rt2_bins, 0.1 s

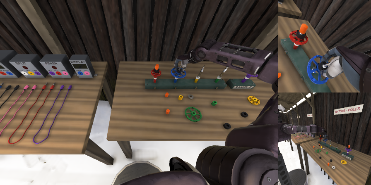R 515 -399 136, 0 0 -100, 100 -1 0, 20, tips 4 23 103, 20 53 104, 8 57 106, -8 36 47, -19 35 43. Base. Camera 122 -26 557, 58 -20 -79, -33 -95 0

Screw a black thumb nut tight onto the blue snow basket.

0 128 128 128 128 128 121 240 129 128 128 128 128 128 128 128 128 128 128 128 128 128 128 128 128 128
